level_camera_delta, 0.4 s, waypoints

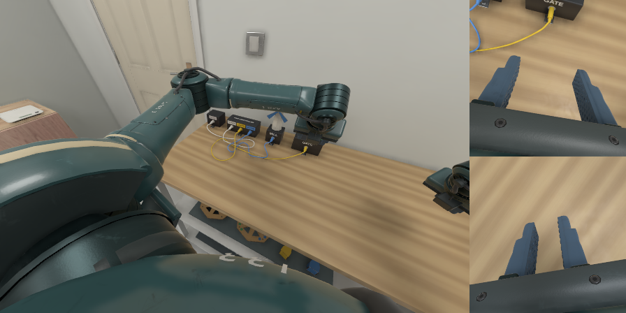R 572 376 225, 57 80 19, 31 1 -95, 24. L 248 295 413, 29 79 55, 88 0 -47, 60. Base. Head 40 42. Camera 493, 0 67 74, 100 0 0

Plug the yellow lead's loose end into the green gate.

R500500500500500500500 L500502499500500500500
